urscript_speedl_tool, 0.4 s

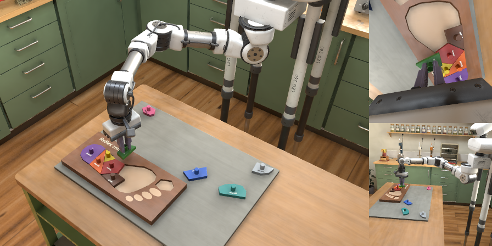R -187 903 879, 1 100 0, -77 0 -64, 14. Base. Camera 1000, 1 67 74, 100 -1 0

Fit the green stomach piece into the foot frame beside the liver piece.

speedl(in_tool([0.077, 0.055, 0.060, 0.00, 0.01, -0.17]), a=5)
rq_move(255)
set_base([0.000, 0.000, 0.000])
